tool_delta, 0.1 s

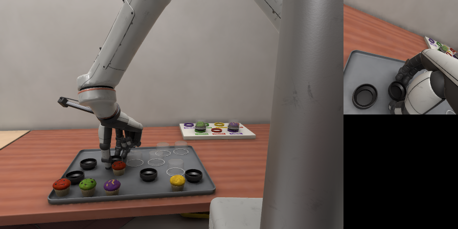R -186 313 725, -10 99 10, 30 -7 95, 55, tips 21 28 177, 34 105 178, 9 105 178, -14 57 94, -31 56 84. Base. Camera 1143, 0 22 97, 100 0 0

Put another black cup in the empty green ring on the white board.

R500500500500500500489t500506500i500494500m500495500r500500499l500500500 B500500500
